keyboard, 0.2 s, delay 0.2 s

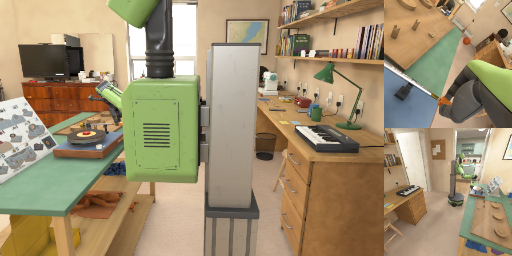R -398 362 1394, 12 99 0, 11 -2 99, 1, tips 17 35 124, 16 59 125, 7 45 62, -10 43 56. Base. Camera 475, 0 27 96, 100 0 0

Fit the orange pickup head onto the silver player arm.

> a4 f1 q1 j1 x1
